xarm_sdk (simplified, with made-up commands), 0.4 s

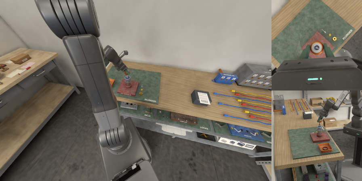R 470 -249 222, 6 -49 -87, -99 -12 0, 48. Base. Camera -101 -36 708, 56 -29 -77, -46 -89 0
arm.set_servo_cartesian([469.8, -248.8, 222.0, -180.0, -29.9, -83.0])
arm.set_gripper_position(367)
base.move(0.0, 0.0, 0.0)

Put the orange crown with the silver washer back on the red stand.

arm.set_servo_cartesian([469.5, -248.8, 189.0, -179.9, -29.9, -83.0])
arm.set_gripper_position(335)
base.move(0.0, 0.1, 0.0)
